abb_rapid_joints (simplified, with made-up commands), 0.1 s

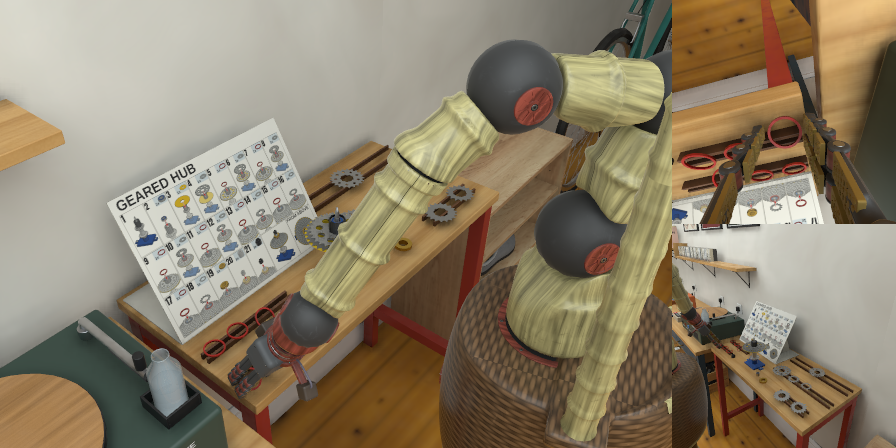R joints -37 -20 91 77 -64 27 122, 494 204 26, 50 -15 -86, 44 89 10, 48. Torso joints 213. Base. Camera 55 821 919, 33 -73 -60, -91 -41 -1
MoveAbsJ [-36.8,-20.3,90.5,77.1,-64.2,27.4,121.9], v10, fine, tool0;
g_MoveTo 47.7;
Set_torso [213.0];
Set_base [0.0,0.0,0.0];

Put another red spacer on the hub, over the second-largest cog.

MoveAbsJ [-36.8,-20.0,90.3,77.0,-64.0,27.5,121.7], v20, fine, tool0;
g_MoveTo 28.6;
Set_base [0.1,0.0,0.0];
